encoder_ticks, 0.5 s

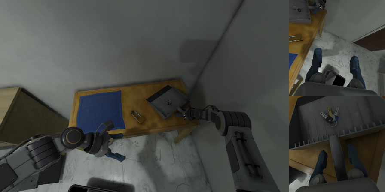R joints 87 28 -8 62 -34 2 142, 484 -380 658, 54 19 -82, 33 -94 0, 52. L joints 134 27 33 113 -6 -39 102, 336 38 936, -22 -69 -69, -97 10 21, 72. Torso joints 400. Base. Camera 226 -22 1429, 51 -17 -84, -32 -95 0
3035,2370,1952,2749,1662,2072,3668,52,3567,2359,2418,3334,1976,1607,3214,72,400,0,0,2048

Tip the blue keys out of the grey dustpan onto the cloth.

3035,2369,1953,2749,1663,2073,3668,12,3567,2359,2418,3334,1976,1607,3214,72,400,0,0,2048
